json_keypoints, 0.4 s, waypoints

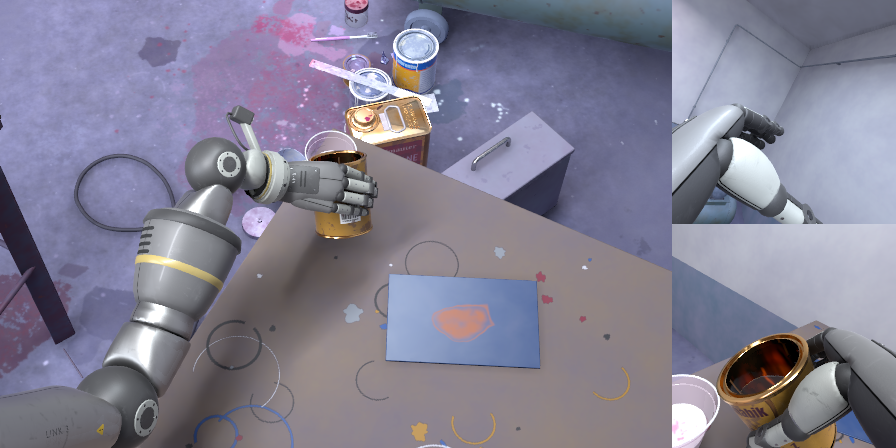R 717 -315 106, 47 -11 -88, 28 -92 27, 68, tips 13 0 105, 17 82 106, 3 80 105, -11 78 102, -23 79 90. L 518 -112 657, 25 -95 -16, -92 -19 -35, 81, tips 13 10 103, 18 -89 104, 3 -89 105, -11 -90 102, -24 -88 86. Camera -14 -712 1323, 47 26 -84, 47 -88 -1
{"right": {"points": [661.6, -302.0, 211.0, 704.9, -274.7, 93.8, 730.0, -356.1, 117.4], "thumb": [13.3, -0.3, 105.4], "index": [16.6, 81.7, 106.2], "middle": [3.1, 79.6, 105.5], "ring": [-10.6, 78.5, 102.0], "little": [-23.3, 78.5, 90.3]}, "left": {"points": [487.7, 2.3, 676.0, 472.1, -121.5, 638.9, 564.5, -102.8, 674.3], "thumb": [12.6, 10.3, 103.3], "index": [17.7, -89.0, 104.3], "middle": [3.3, -89.5, 105.3], "ring": [-10.6, -90.1, 102.1], "little": [-23.6, -87.9, 85.7]}}

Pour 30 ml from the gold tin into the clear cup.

{"right": {"points": [661.4, -301.8, 211.7, 706.7, -281.4, 96.5, 727.6, -349.1, 116.2], "thumb": [15.3, 44.5, 98.4], "index": [16.7, 60.9, 108.2], "middle": [3.5, 64.9, 104.3], "ring": [-10.2, 72.4, 102.1], "little": [-23.3, 78.8, 90.9]}, "left": {"points": [487.5, 2.4, 676.1, 471.9, -121.3, 639.0, 564.2, -102.6, 674.4]}}
